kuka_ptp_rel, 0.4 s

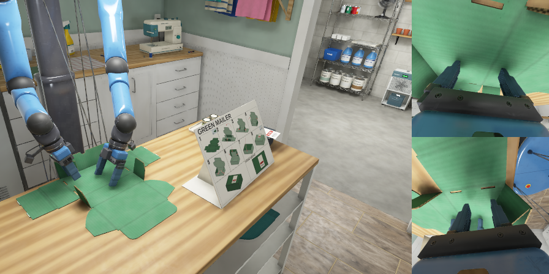R joints 10 -3 95 17 -85 -101, 448 -213 42, 18 27 -95, -98 3 -18, 46. L joints -28 29 45 27 -62 -71, 518 -122 20, 1 -46 -89, 100 2 0, 88. Torso joints 818. Base. Camera 1361 -560 711, -56 67 -48, 74 67 8

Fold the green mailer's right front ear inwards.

R: PTP_REL {A1 1.61, A2 5.22, A3 -2.56, A4 -2.17, A5 -2.83, A6 -0.96}
R: GRIP(55.8)
L: PTP_REL {A1 0.04, A2 -0.13, A3 0.23, A4 0.01, A5 -0.09, A6 -0.01}
L: GRIP(88.0)
